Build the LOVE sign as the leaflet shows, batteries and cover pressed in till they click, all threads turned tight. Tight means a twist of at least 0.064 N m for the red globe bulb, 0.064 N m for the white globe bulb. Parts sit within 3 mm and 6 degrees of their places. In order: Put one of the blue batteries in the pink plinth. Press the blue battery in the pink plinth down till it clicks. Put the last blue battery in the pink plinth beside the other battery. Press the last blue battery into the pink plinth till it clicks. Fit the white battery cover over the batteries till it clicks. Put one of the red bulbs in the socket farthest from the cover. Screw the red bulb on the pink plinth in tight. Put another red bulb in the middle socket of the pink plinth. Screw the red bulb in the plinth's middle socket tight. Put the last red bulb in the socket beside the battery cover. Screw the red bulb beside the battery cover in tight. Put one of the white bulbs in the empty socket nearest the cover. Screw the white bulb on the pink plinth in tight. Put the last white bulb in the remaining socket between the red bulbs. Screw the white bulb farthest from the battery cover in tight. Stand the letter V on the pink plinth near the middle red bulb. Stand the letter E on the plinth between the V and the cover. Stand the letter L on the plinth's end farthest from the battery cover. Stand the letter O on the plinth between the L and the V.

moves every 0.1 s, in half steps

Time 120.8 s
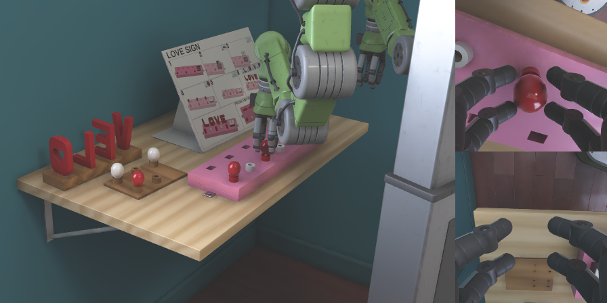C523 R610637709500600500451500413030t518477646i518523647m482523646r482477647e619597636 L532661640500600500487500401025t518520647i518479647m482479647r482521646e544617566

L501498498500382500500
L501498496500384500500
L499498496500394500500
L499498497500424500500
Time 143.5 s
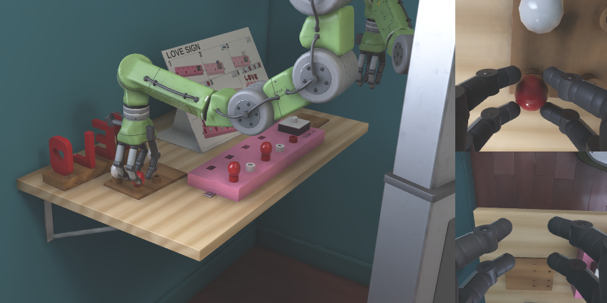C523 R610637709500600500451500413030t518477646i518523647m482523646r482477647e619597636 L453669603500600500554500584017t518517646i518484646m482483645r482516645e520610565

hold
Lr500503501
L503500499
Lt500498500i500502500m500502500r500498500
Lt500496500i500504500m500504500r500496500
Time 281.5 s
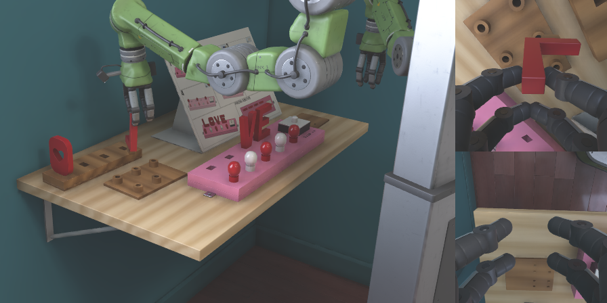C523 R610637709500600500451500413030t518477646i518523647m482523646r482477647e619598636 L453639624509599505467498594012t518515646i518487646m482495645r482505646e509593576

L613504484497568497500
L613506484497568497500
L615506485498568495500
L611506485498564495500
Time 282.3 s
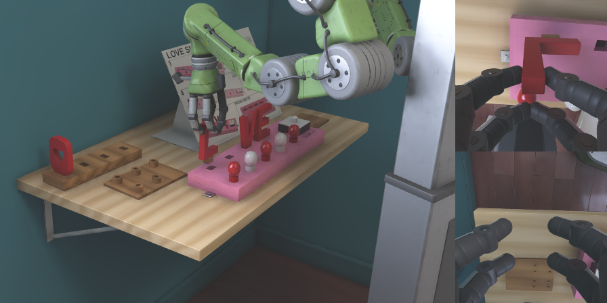C523 R610637709500600500451500413030t518477646i518523647m482523646r482477647e619598636 L497643617512599492552500585012t518515646i518487646m482495645r482505646e536594563

Le506508496
L503502497501502498500
hold
hold
hold
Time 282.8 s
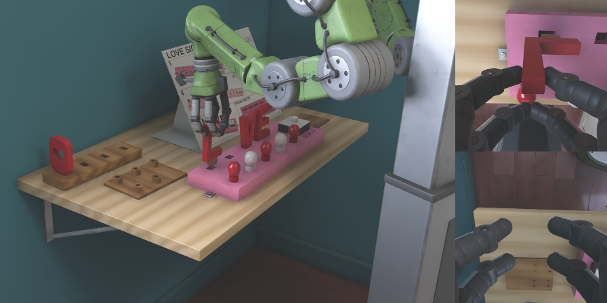C523 R610637709500600500451500413030t518477646i518523647m482523646r482477647e619598636 L498643617513599492554500584012t518515646i518487646m482495645r482505646e537595562

hold
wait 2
L498510495
L496520494501500498500
L498522495
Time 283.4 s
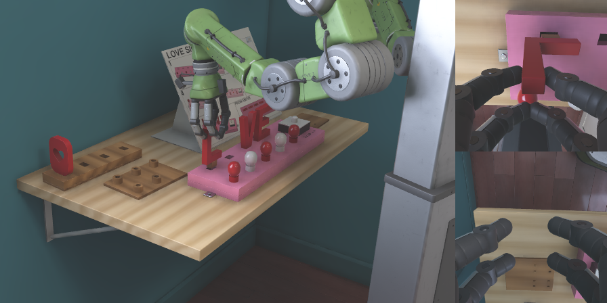C523 R610637709500600500451500413030t518477646i518523647m482523646r482477647e619598636 L497646617514599492554499584012t518515646i518487646m482495645r482505646e536596562

L499520496
L501518498
L499516497
L501510498
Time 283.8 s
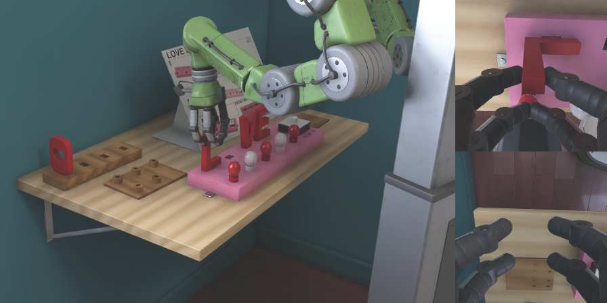C523 R610637709500600500451500413030t518477646i518523647m482523646r482477647e619598636 L497650617514599492554499584012t518515646i518487646m482495645r482505646e536599562

L501504498
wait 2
Lt500490496i500515494m500513493r500486493
Lt500499500i500501500m500501500r500499500
Lt500501500i500499500m500499500r500501500
Lt500502500i500499500m500499500r500502500
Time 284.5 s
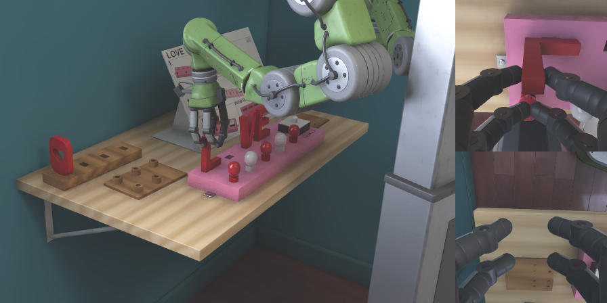C523 R610637709500600500451500413030t518477646i518523647m482523646r482477647e619598636 L497650617514599493554499584014t518516646i518486647m482493646r482506646e537599562

Lt500502499i500499499m500499499r500502499
Lt500502500i500498500m500498500
Lt500507500i500493500m500489500r500510500
Lt500506501i500494501m500488501r500512501
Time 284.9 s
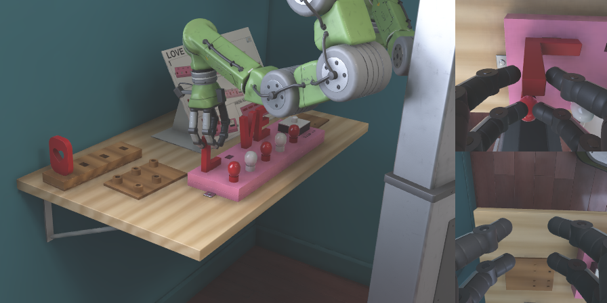C523 R610637709500600500451500413030t518477646i518523647m482523646r482477647e619598636 L497651617514599492554499584021t518520646i518483646m482490646r482509646e537599562

Lt500503500i500496500r500511501
Lt500499500m500494501
Lt500497500r500503500
hold
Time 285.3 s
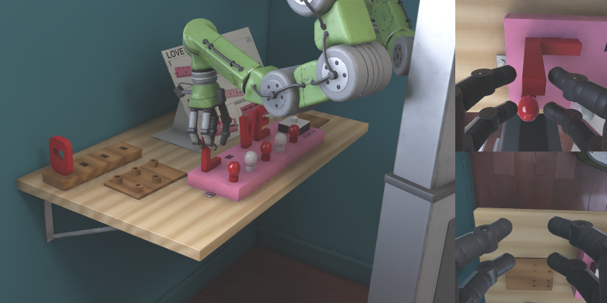C523 R610637709500600500451500413030t518477646i518523647m482523646r482477647e619598636 L497651617514599492554499584026t518522646i518479646m482480647r482520646e537599562

hold
hold
L501476498
L496454499499496502500
L472440497499472504500
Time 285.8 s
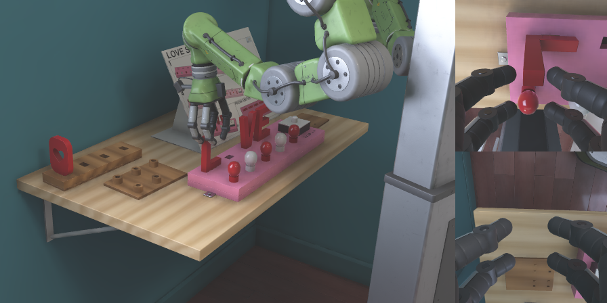C523 R610637709500600500451500413030t518477646i518523647m482523646r482477647e619598636 L497647617514599493554499584026t518521646i518479646m482479647r482521646e536596562

L443438495497444508500
L417450495496418511500
L401470493494404513500
L394484493495398513500e447494526
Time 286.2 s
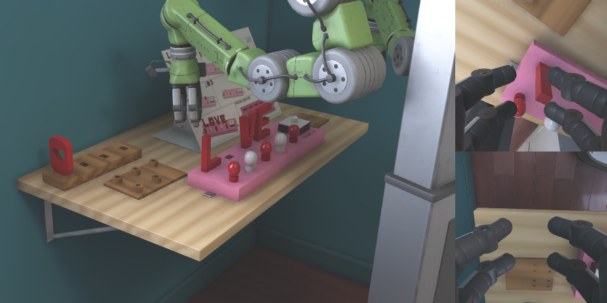C523 R610637709500600500451500413030t518477646i518523647m482523646r482477647e619598636 L480636616509599496500504600026t518521646i518479646m482479647r482521646e528593567

L394492493498396512500e446486522
L395496491500396513500
L395498491500396513500
L394500493502396511500
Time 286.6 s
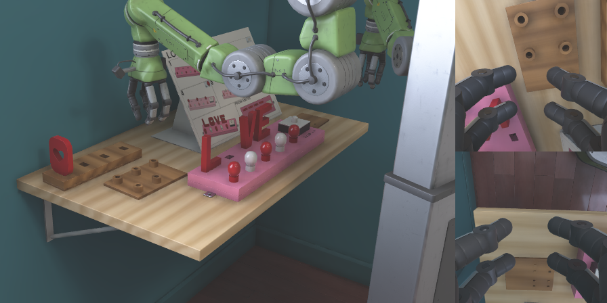C523 R610637709500600500451500413030t518477646i518523647m482523646r482477647e619598636 L457635615503600499429503570026t518521646i518479646m482479647r482521646e515592572

L394502493505396510500
L394504493507396509500
L394506493509396510500
Re499498502 L394510493510396508500e436492507
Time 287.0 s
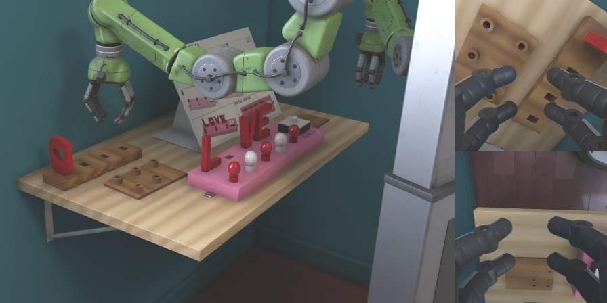C523 R610637709500600500451500413030t518477646i518523647m482523646r482477647e619598636 L433636614497600504400497500026t518521646i518479646m482479647r482521646e500595576

L396514494513396506500
L402520496513400505500
L411526495513410505500
L436530497511434504500
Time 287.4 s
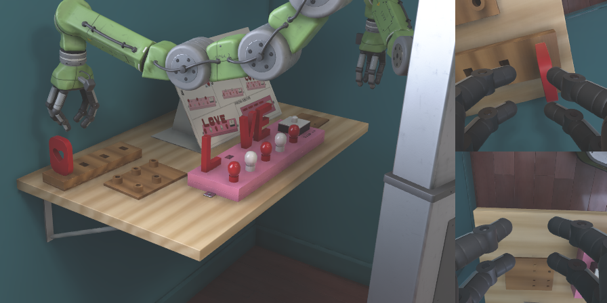C523 R610637709500600500451500413030t518477646i518523647m482523646r482477647e619598636 L411640613491599507426498432026t518521646i518479646m482479647r482521646e486590577

L462532500509460503500
L483522500505482504500
L498508499
hold
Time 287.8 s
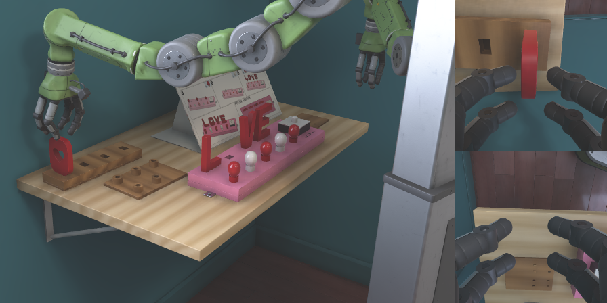C523 R610637709500600500451500413030t518477646i518523647m482523646r482477647e619598636 L405645613488599509440500420026t518521646i518479646m482479647r482521646e484589577

hold
hold
hold
hold
L504498501
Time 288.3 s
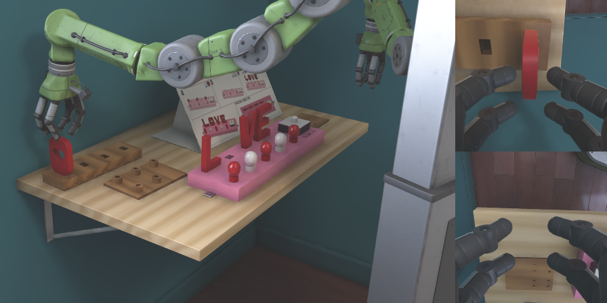C523 R610637709500600500451500413030t518477646i518523647m482523646r482477647e619598636 L406645613488599509440500420026t518521646i518479646m482479647r482521646e484590577

hold
L503498499
hold
hold
L503512499t500498499i500503499m500504499r500497499
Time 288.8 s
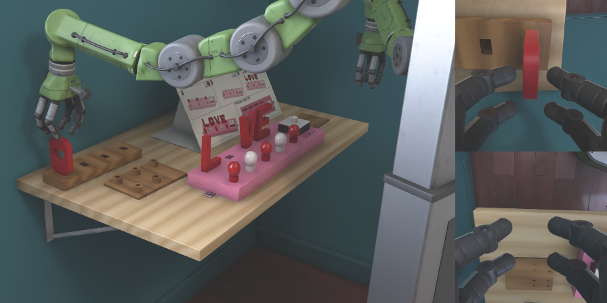C523 R610637709500600500451500413030t518477646i518523647m482523646r482477647e619598636 L406645614488599509440500420025t518521646i518479646m482479647r482521646e484590577

L503528499t500492497i500512496m500513495r500488496
L504536499t500498499i500504499m500504498r500496499
L503534499t500492498i500512496m500512496r500488496
L505528498t500504502i500494503m500493503r500506503
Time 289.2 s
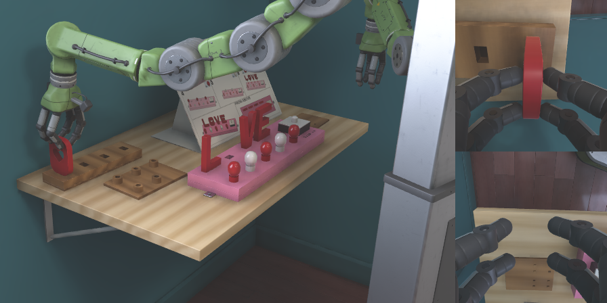C523 R610637709500600500451500413030t518477646i518523647m482523646r482477647e619598636 L406653614488599509440500420013t518515645i518487644m482486644r482515645e484591577

L503520497i500493503m500493503r500506503
Lt500505502i500492503m500492503r500507503
Lt500502501i500497501m500496501r500503501
Lm500500499r500500499
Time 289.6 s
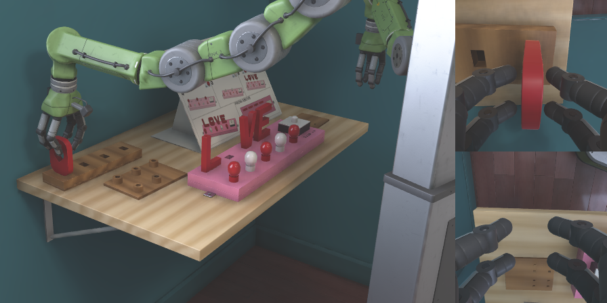C523 R610637709500600500451500413030t518477646i518523647m482523646r482477647e619598636 L406655614488599509440500420025t518520647i518479647m482479647r482521648e485592577

Li500501499m500501499r500499499
L503498499
hold
Lt500494499i500505500m500504500r500495500
hold
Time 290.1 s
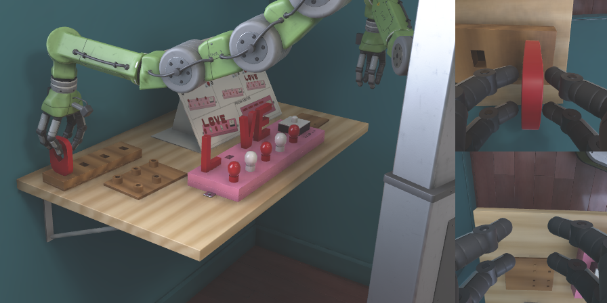C523 R610637709500600500451500413030t518477646i518523647m482523646r482477647e619598636 L406655614488599509440500420019t518517647i518482646m482482646r482518647e485592577

Lt500494500m500504500r500495500
Lt500495500i500505500m500504500r500495500
Lt500501500i500501500m500504500r500495500
Lm500499500r500498500
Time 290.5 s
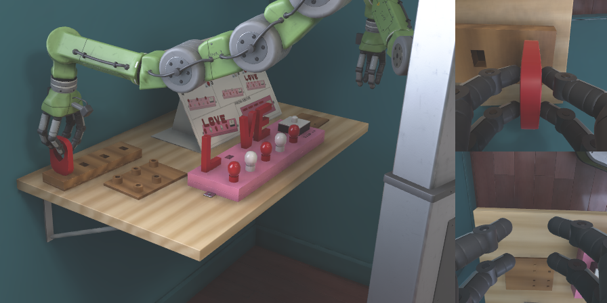C523 R610637709500600500451500413030t518477646i518523647m482523646r482477647e619598636 L406655613488599509440500420014t518515647i518484647m482484647r482514647e485592577

Lt500492496i500512495m500510496r500489495
Lt500483493i500522490m500521490r500479489
Lt500478490i500529485m500529485r500471484
Li500529485r500473485
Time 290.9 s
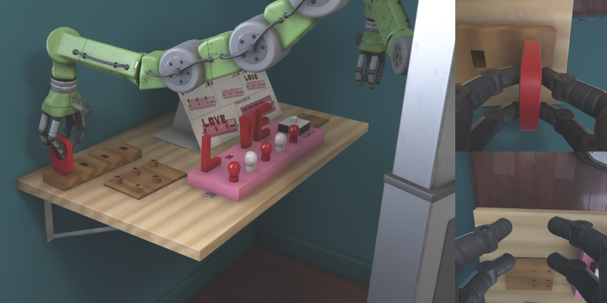C523 R610637709500600500451500413030t518477646i518523647m482523646r482477647e619598636 L406655614488599509440500420010t518512646i518486646m482486646r482512646e485592577

L503490499
L503478499
L504464499
L506450500500502500500
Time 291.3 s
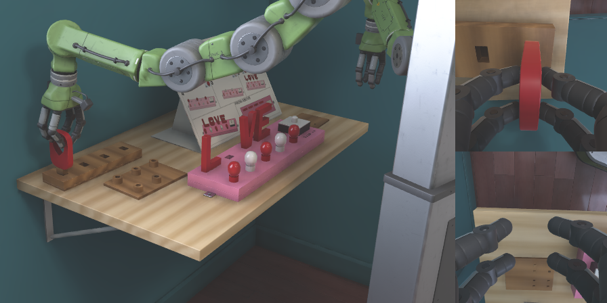C523 R610637709500600500451500413030t518477646i518523647m482523646r482477647e619598636 L406649614488599509440500420010t518512646i518486646m482486646r482512646e485592577

L532450507498512499500
L570464518496528499500
L600478528497542497500
L612486532497548497500
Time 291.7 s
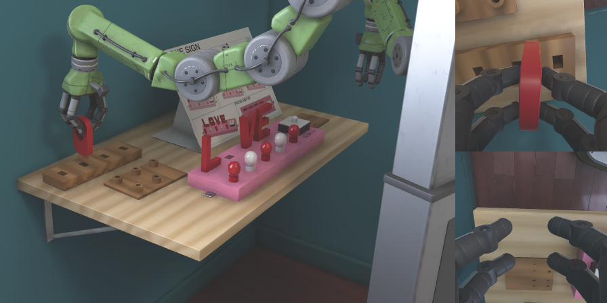C523 R610637709500600500451500413030t518477646i518523647m482523646r482477647e619598636 L422642618491599510423499436010t518512646i518486646m482486646r482512646e493597577

L616492532497548497500
L616496532497548497500
L616498532499550497500
L618500532499550496500
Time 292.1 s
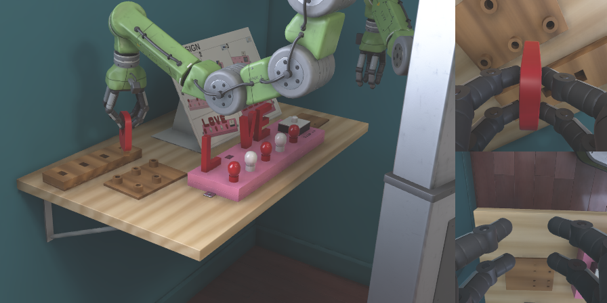C523 R610637709500600500451500413030t518477646i518523647m482523646r482477647e619598636 L447641625495599511406499467010t518512646i518486646m482486646r482512646e508603576

L618502532499550496500
L615502534499550496500
L616502532501550498500
L616504532501550498500
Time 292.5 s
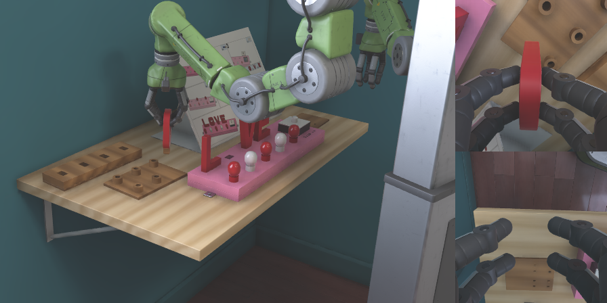C523 R610637709500600500451500413030t518477646i518523647m482523646r482477647e619598636 L472642632500599512400499503010t518512646i518486646m482486646r482512646e521606574

L616504532501550496500
L616504532503550497500
L612506530503548497500
L605508528503546497500i500529484r500474486
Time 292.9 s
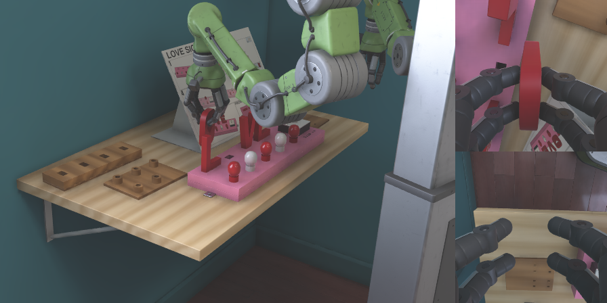C523 R610637709500600500451500413030t518477646i518523647m482523646r482477647e619598636 L496643639505599512408500538010t518512646i518486646m482486646r482512646e532608571

L588510522503538497500
L564512516503528499500
L539512509503516499500
L516504503503506499500
